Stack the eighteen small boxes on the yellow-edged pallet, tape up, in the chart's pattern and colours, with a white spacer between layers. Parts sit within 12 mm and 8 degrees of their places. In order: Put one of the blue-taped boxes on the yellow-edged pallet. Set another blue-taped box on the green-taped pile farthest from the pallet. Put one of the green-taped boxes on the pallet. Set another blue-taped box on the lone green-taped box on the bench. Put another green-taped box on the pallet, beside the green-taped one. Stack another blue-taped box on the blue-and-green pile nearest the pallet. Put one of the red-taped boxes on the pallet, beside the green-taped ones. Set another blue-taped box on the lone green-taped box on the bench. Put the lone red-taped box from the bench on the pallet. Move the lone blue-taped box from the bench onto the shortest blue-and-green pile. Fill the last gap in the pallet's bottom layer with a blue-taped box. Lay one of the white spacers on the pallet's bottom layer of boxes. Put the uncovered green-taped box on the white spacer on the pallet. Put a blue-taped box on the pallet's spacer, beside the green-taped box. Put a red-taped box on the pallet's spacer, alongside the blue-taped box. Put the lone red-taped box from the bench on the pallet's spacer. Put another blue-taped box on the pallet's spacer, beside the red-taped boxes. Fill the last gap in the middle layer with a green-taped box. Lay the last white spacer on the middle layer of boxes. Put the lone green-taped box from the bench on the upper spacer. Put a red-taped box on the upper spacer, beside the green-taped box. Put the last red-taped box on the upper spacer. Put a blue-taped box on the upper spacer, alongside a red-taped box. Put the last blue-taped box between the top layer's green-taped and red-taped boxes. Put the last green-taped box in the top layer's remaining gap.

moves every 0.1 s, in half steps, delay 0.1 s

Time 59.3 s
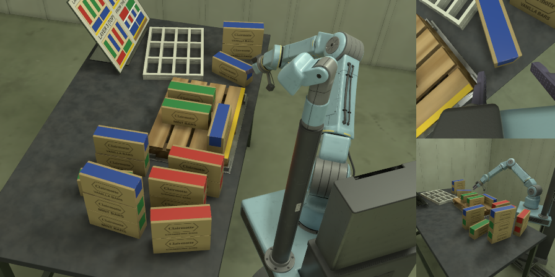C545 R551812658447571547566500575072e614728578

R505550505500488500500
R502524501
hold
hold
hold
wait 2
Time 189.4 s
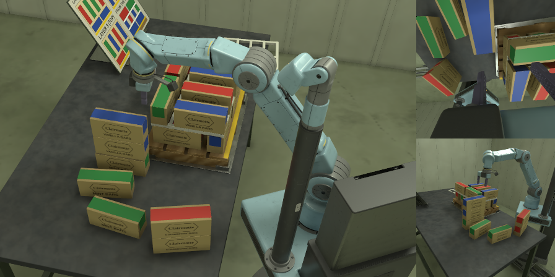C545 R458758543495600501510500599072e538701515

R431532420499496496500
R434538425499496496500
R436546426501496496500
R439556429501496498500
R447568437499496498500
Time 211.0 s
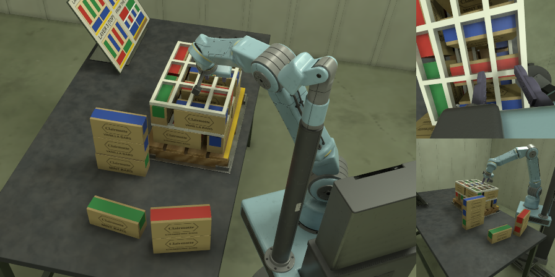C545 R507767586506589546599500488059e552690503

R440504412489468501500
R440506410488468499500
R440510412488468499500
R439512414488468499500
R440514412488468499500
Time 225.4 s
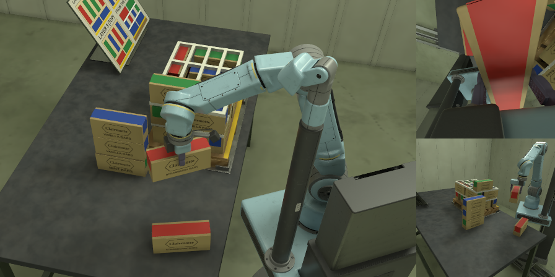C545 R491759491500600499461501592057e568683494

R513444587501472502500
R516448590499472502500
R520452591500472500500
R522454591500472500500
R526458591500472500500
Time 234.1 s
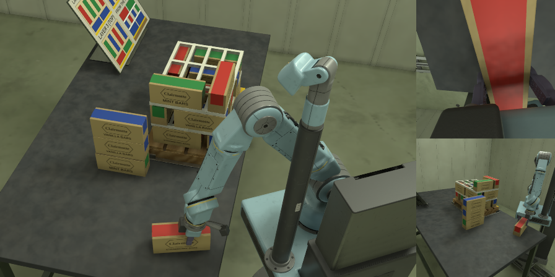C545 R496825462483598498490500599057e538700473

R499472502502502501490
R499440504502502501490
R498414508500500500500
R496400515
R493394525
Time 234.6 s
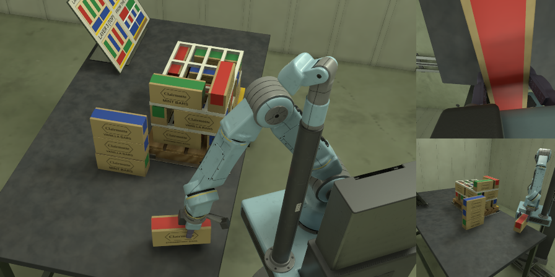C545 R496811463483599498491500600057e550691480

R491394533499502502500
R488400540
R489404547500502500500
R487408554500502500500
R485412560500504500500
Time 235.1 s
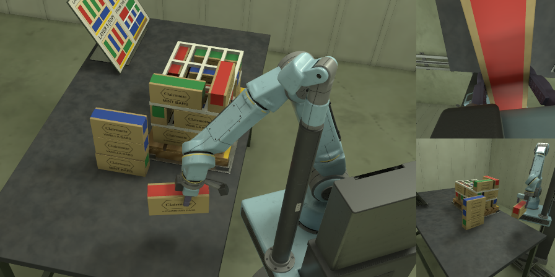C545 R494786472483599499492500600057e564684488

R486414565
R485420568500504500500
R485424575499504502500
R486430579501504502500
R487432582502504501500
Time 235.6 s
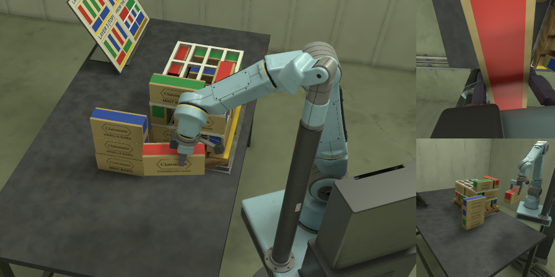C545 R490763491483599499496501600057e574681493

R486436585500504500500
R487440590500506500500
R490442593
R493448591501504502500
R491450595501506502500
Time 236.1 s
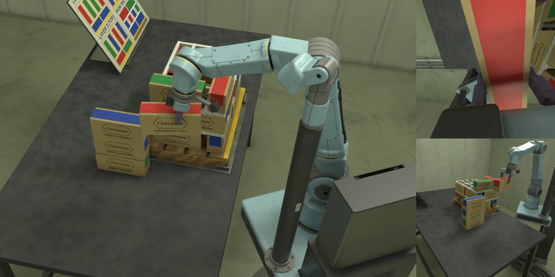C545 R486745517483599500500500600057e573682499

R495454598500506500500
R495460598500506500500
R499464599502506501500e471512527
R502468601502506501500e471514529
R504472603501506502500
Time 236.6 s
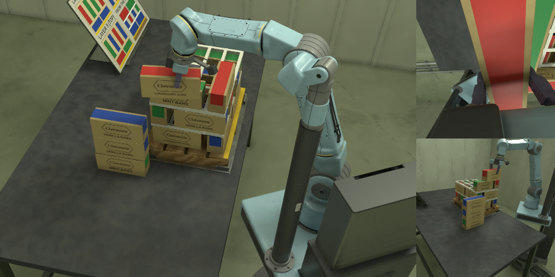C545 R485734542483599501505500600057e567684506

R507478606499506502500
R510482605500506500500
R511488607502508501500
R515498606502508501500
R518506605502506501500
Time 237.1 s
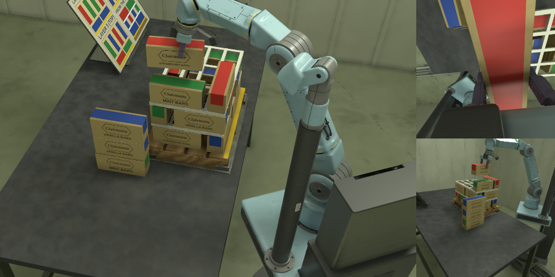C545 R488729573483599502512500599057e558692522

R521516602502506501500
R524524598502506501500
R525540593500506500500
R523558586500506500500
R521572566501506502500
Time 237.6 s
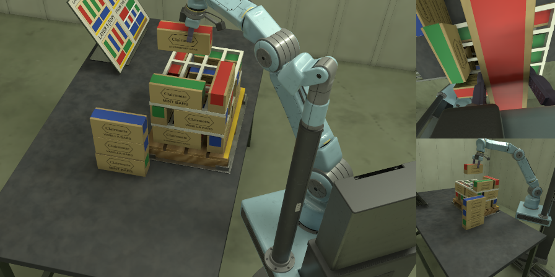C545 R493736598484599502517500599057e554700536

R519584551
R511578528502502501500
R505562512
R502534501
hold
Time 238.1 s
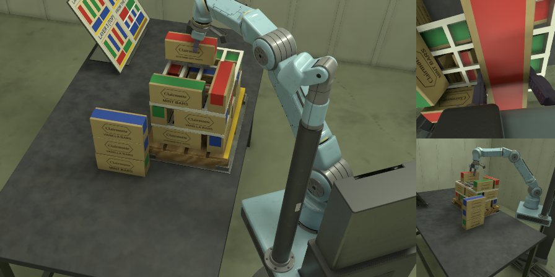C545 R497756610483598503520500598057e554704543

hold
hold
R500510500
R500520500
R500524500
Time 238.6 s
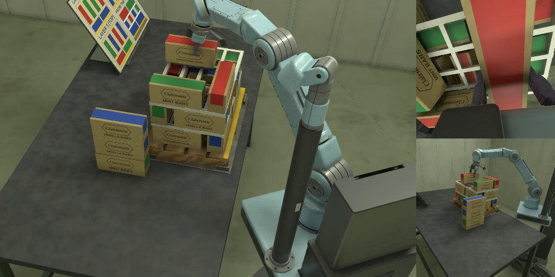C545 R497759610483598503520500598057e554704543

R500522500e493502496
R500512500
hold
R500504500
hold
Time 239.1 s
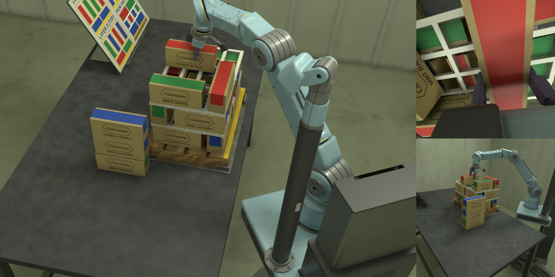C545 R497762610483598504520500598057e553704542

hold
hold
R500504500500500500515
R500506500
hold
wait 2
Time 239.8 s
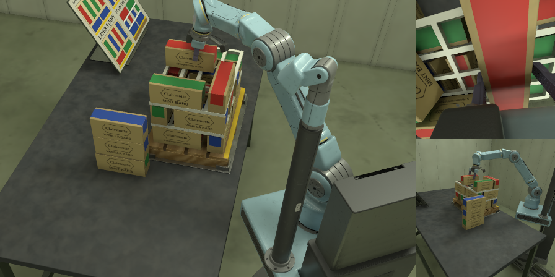C545 R497763610483598504520500598072e553704542

R501486498
R499466496
R496438491
R493416490
R479418473501500504500
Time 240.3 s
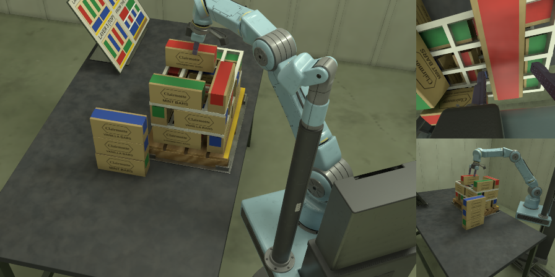C545 R497751608483598504520499598072e554703541

R457436446500500508500
R441458423501500511500
R436476417503500511500
R435490415503500511500
R434498412503500511500
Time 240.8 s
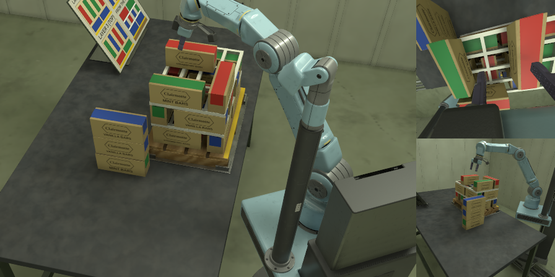C545 R482740589474596506520500598072e553697529

R434504412502500513500
R433510414501500513500
R435518415501500513500
R435524415503500511500
R437528415503500511500
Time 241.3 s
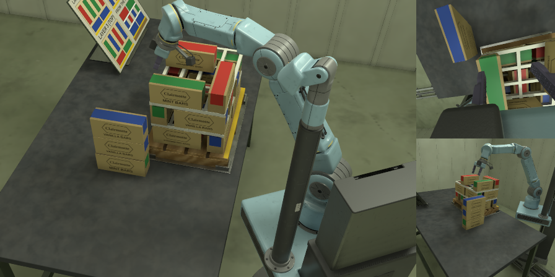C545 R465743568464593507520500598072e552694520

R438534418503498511500
R441542423503498511500
R442550425503500511500e474506466
R448564433501500511500e470510468
R456574442502500509500e469514477
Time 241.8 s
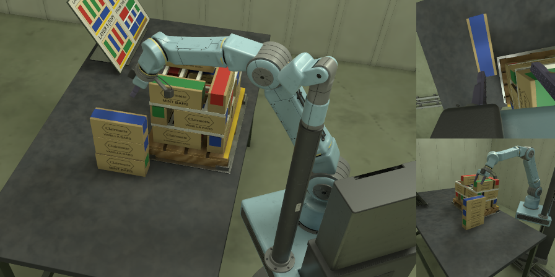C545 R449755546454589509519500598072e547694511

R468578458
R482572476501500504500
R495548490
R499518498
hold
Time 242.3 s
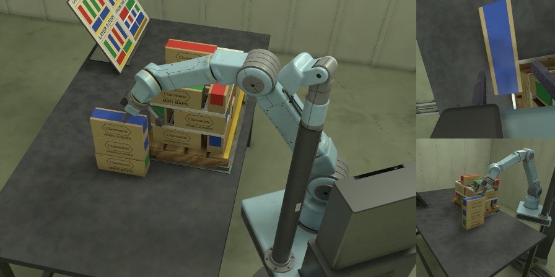C545 R443771538451586510519500598072e540698508

hold
hold
R503520503
R503540505
R503548505
R503546503500502500500
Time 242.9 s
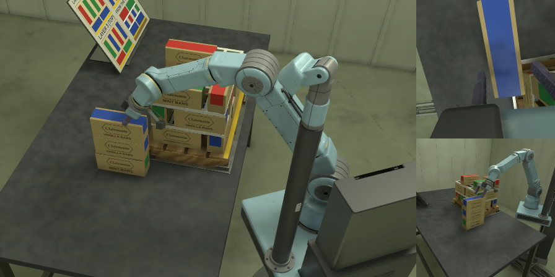C545 R443776539451586510519500598072e539699509

R503540505
R500532506
R501516504
R500504500
hold
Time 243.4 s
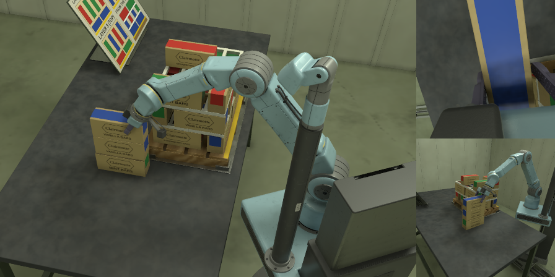C545 R444785540451586510520500598072e536702511

hold
R500500500500500500460
R500500500500500500460
R500500500500500500460
R500500500500500500460
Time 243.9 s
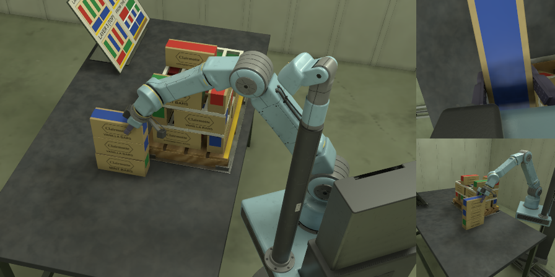C545 R444785540451586510520500598058e536702511

R500500500500500500490
R500500500500500500490
R500496500500500500490
R500470500
R500438500
R500410500
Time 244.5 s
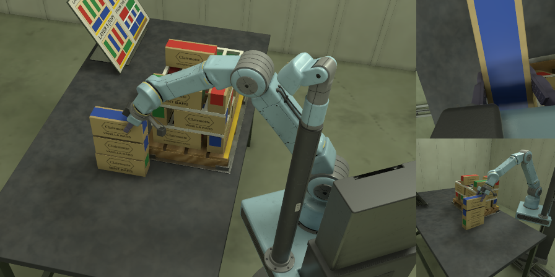C545 R443781540451587509520501598057e537701511

R500396500
R500388500
R501390504
R510396517
R523404536
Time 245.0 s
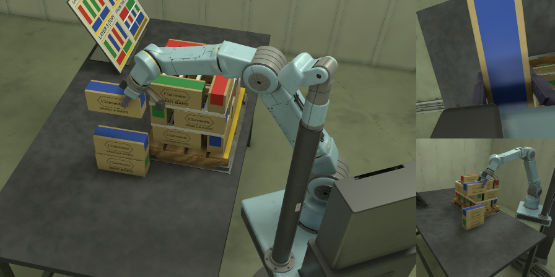C545 R444753540451587510520500598057e544695508

R536416556
R545432569
R552446579
R555456584
R556466587
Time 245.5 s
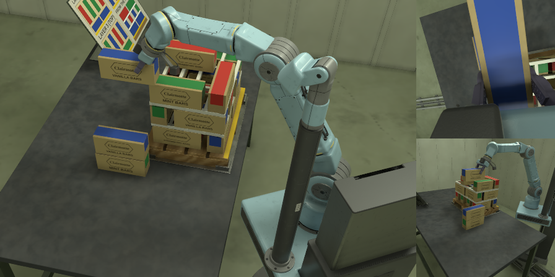C545 R457733560451587510520500598057e553692515

R556474587500500500500
R558480587
R558486589
R558488589
R558494589e510510536
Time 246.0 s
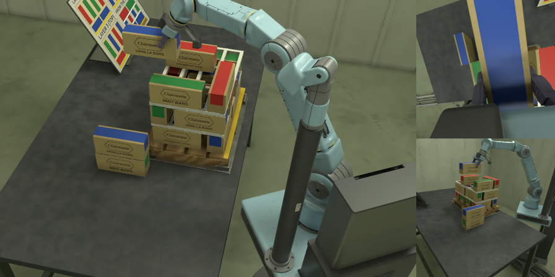C545 R473728585452587509520501598057e558693526

R558500587
R558506587
R561510592
R558514587
R558522587
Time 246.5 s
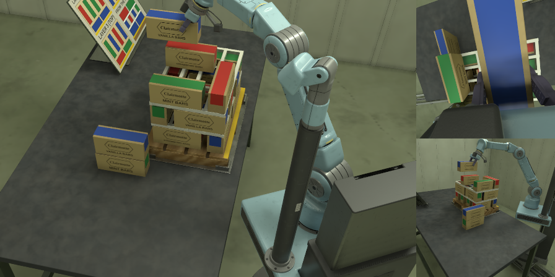C545 R489731609452587509520500598057e561698539

R556530587
R554540582
R549550576
R544568565
R533580551
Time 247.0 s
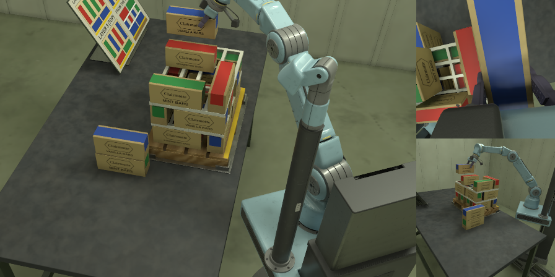C545 R502742629451587510520500598057e564705551

R521576529
R509562511
R502534499
hold
hold
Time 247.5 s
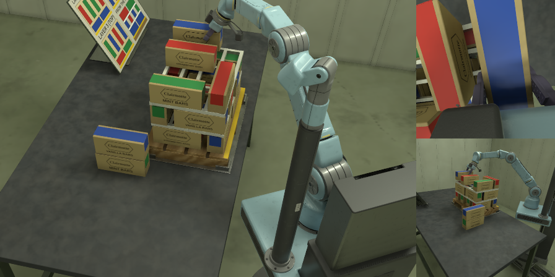C545 R506758635451587510520500598057e566708556

R500496500
R500500500501500502500
R500510500
R500518500
R500524500
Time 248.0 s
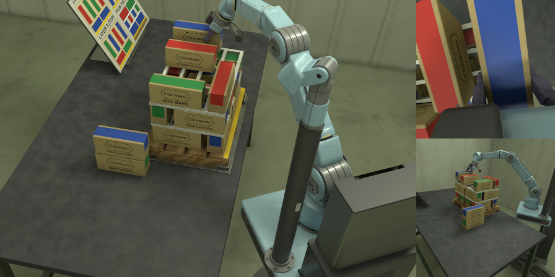C545 R506759635451587510520500598057e566708556

R500522500
R502512501
hold
R500502500
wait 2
R500504500500500500515
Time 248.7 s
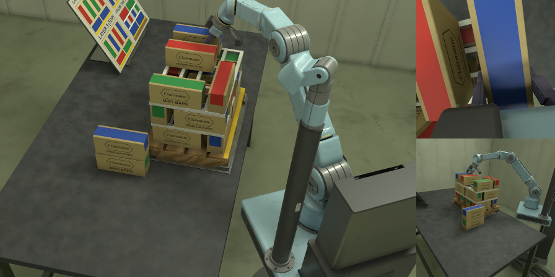C545 R506763635451586510520500598057e567708557

hold
hold
hold
R500492500
R499474496
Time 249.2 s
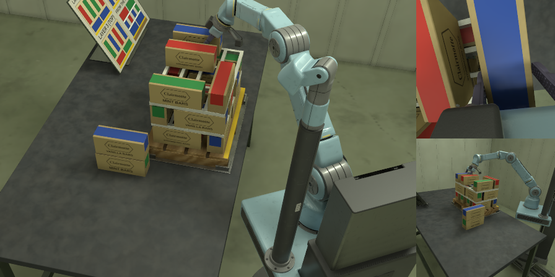C545 R506763635451586510520500598072e567708557

R496450491
R490426485501500498500
R480418476499500496500
R465426457497500495500
R451440438498500493500
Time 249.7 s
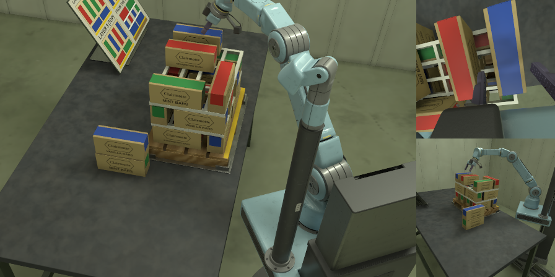C545 R502745628453588510520500598072e564705552

R442454425498500493500e466480453
R439470422498500491500
R436482419498498491500
R436492419498498491500
R436498417498500491500
